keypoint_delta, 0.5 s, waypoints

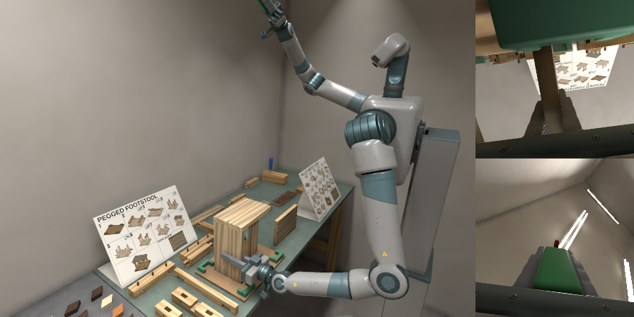R 69 -311 1223, -57 -52 -63, 41 48 -78, 42. L -41 709 937, -81 -1 59, -59 0 -81, 18. Base. Camera 823, 0 31 95, 100 -1 0

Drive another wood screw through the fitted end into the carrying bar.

R546469642546438604521390600 L500500500511503515490502486 B500500500
